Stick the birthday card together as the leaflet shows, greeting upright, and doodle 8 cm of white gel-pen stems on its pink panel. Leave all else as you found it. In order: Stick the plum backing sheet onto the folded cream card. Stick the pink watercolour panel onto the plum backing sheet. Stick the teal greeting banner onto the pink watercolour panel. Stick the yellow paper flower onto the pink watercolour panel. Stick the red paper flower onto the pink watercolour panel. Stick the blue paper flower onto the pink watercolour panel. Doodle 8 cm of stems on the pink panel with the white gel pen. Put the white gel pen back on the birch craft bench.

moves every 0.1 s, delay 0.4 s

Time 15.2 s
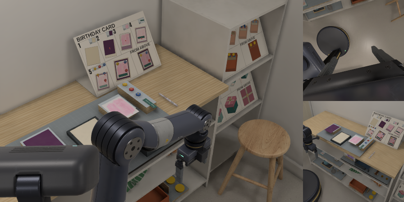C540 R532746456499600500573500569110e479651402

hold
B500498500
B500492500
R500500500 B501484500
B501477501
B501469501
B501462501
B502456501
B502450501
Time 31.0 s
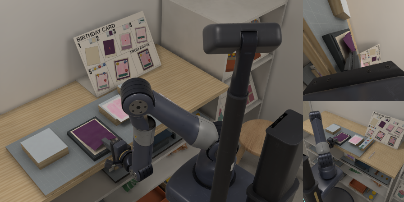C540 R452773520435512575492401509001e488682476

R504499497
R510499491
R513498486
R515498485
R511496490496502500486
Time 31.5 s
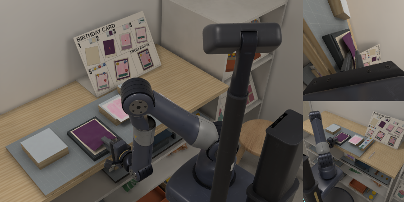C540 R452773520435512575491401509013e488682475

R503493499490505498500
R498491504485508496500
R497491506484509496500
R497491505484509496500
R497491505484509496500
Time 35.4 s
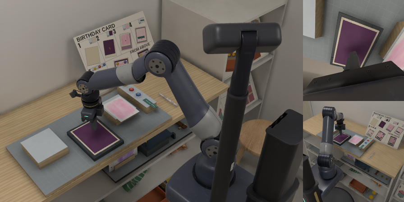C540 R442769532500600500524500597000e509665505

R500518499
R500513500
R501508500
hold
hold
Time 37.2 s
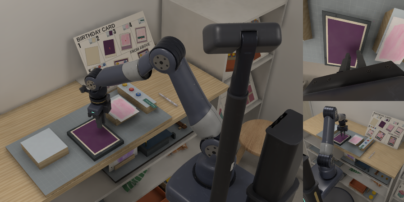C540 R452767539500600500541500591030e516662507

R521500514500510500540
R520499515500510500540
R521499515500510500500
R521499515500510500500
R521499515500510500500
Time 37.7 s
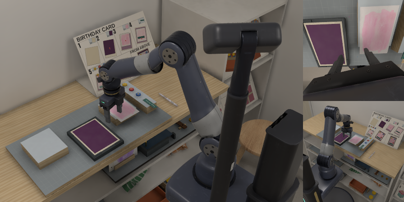C540 R463766548500600500559500581075e522659509

R519499514500509499500
R512499508500506499500
R504500502500502500500
hold
hold
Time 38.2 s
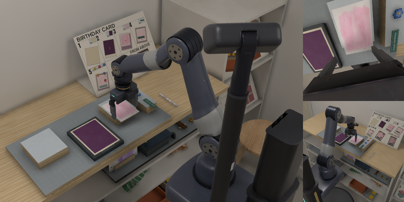C540 R474766556500600500573500568110e527658512

R501505500
R500511500
R500514500
R501515500
R501513500
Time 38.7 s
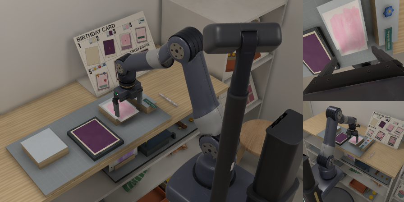C540 R476767557500600500576500565110e527658512

R501510500
R501505500
hold
hold
R500499500501500500497
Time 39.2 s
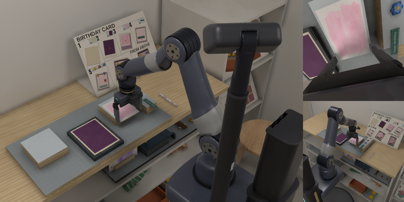C540 R476773557500600500576500566110e524660515

hold
hold
R501500500500500500497
hold
R501500500500500501497
hold
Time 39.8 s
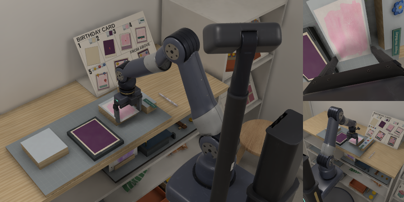C540 R476774557501600500576499566107e524660515

hold
hold
hold
R501488499500500500496
R499479495500500500509
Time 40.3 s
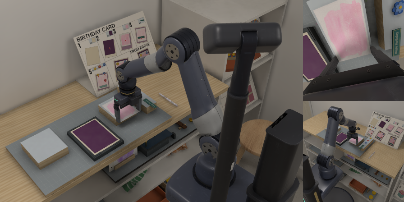C540 R476775558500600500576500566103e524660515

R491482482499500499500
R483491469
R478497460
R477499457499500500500
R477500456
R478502459499500500500
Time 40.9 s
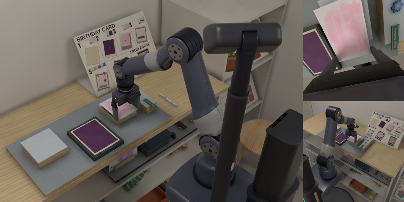C540 R472768550501600500576499566103e525658510

R478506465
R478510471499500500500
R479514477
R480515481499500500500
R488509489
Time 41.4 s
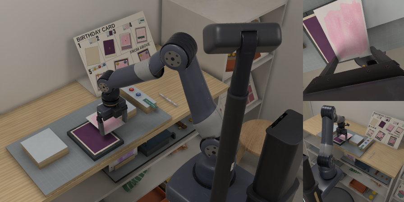C540 R459769528502600499576499566103e519659502

hold
hold
hold
R501504501
R501508501
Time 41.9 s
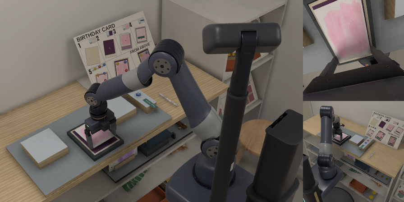C540 R451775520502600498576499566103e512662500

R501508501
R501505501500500500510
R501503500
hold
hold
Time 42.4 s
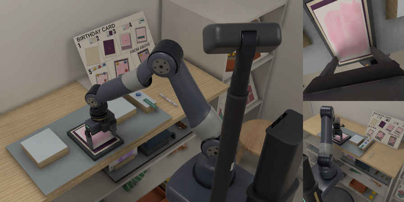C540 R451777521502600498576500566103e510663501

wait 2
R501495500
R501491501500500500460
R498493505500500500460
R494498508500500500460
R492500510500500500460
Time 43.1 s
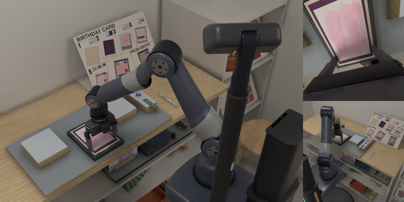C540 R451778521502600498576500565110e510663501

R492500510500500500460
R492500510500500501460
R492500510500500501463
R493499510
R493500511
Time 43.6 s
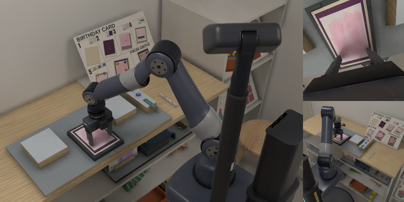C540 R448776524502600498576500565075e509664502

R493500510
R493500509
R496502506
R499504502
R500504500
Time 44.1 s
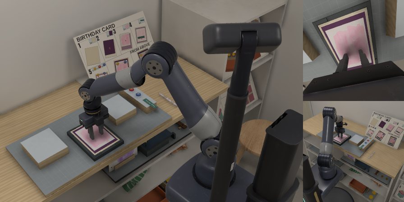C540 R443776530502600498576500565034e506668506

R501504500
hold
hold
hold
hold
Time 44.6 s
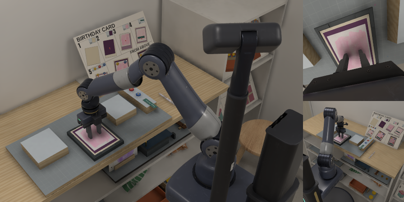C540 R442778532502600498576500565034e504670507

hold
R501491500
R504482502
R516477512
R530479523
R537484528501500500500
R538488530
R538494530
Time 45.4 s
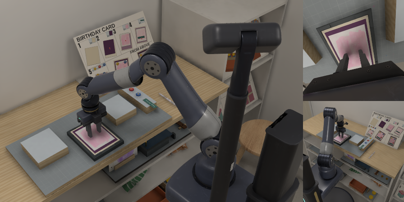C540 R443774532502600498576500566034e508667507

R539497531
R539499531
R539499531501500501500
R539500530
R539499530
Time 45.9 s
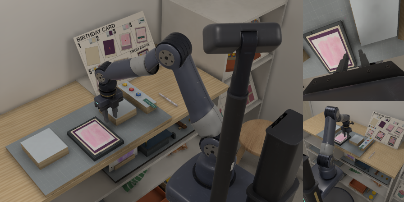C540 R462767548501600499576500566034e521660511

R539500531
R539500531
R539499531501500500500
R537499528
R523500517
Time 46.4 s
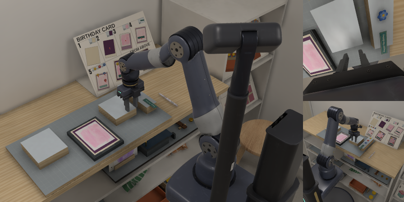C540 R481767563500600499576501566034e529658515

R508500506
hold
hold
hold
hold
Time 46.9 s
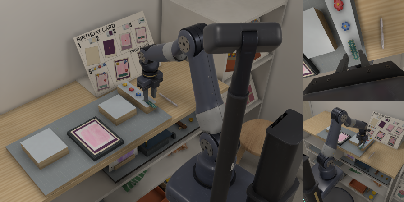C540 R499767577499600500576501566034e536658520

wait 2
R499510499
R499518498
R500517499
R500510500
hold
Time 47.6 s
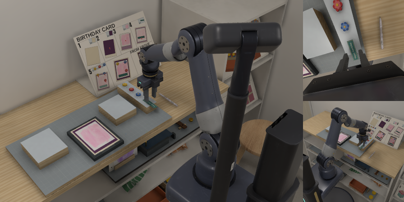C540 R499768578500600500576500566034e535659521

R501501499
R501500499500500500496
hold
hold
R501500500500500500496
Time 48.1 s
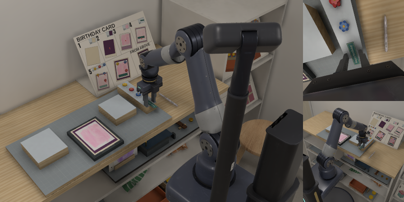C540 R499774577500600500576500566034e534660523

hold
R500500500500500500496
hold
R500500500501500500496
hold
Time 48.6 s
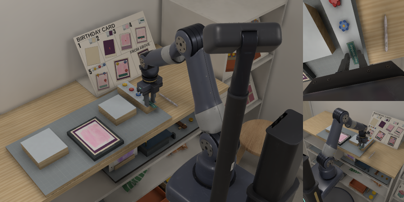C540 R499774577500600500576500566026e534660523

R500500500500500500496
hold
hold
hold
hold
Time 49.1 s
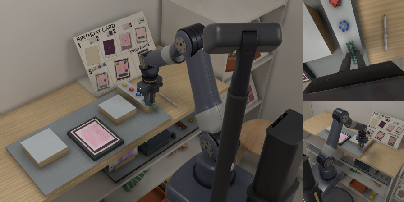C540 R499774577500600500576500566020e534660523

R499490498500501500500
R497481495500504500500
R491484488500509500500
R484494481500514500500
R481499478500517500500
R481499477500518501500
R481499476500519501500
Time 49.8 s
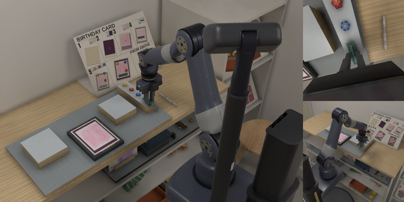C540 R497769576500600500578500562019e535658520

R480500476500519501500
R480500477500519500500
R481500477499518500500
R481499477499518501500
R480499477500519501500
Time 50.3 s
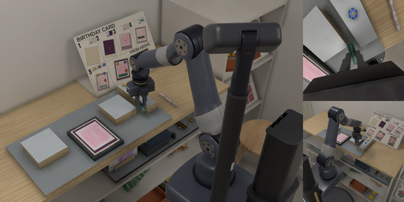C540 R488768565500600500593500537019e532657515

R480499476500519500500
R481500476500518500500
R481500477500518501500
R480500477500519501500
R480499477499519501500
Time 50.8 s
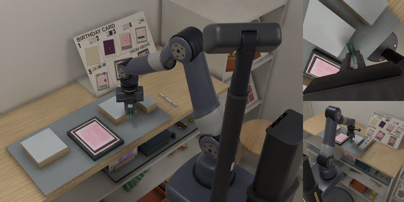C540 R476768551500600500600500498019e527657509

R481499477499519501500
R481500477500519500500
R481502477500518500500
R481505477500518501500
R481509477500519501500
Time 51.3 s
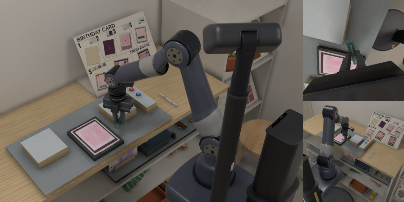C540 R465768539500600500593500464019e522658505

R481512477499519500500
R482512478499517500500
R489508486500510501500
R497502495500504501500
hold
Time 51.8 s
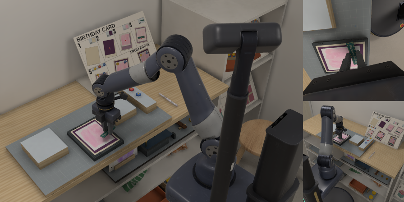C540 R455771527500600501577500437019e517660502

R501499501
hold
hold
hold
R502499501
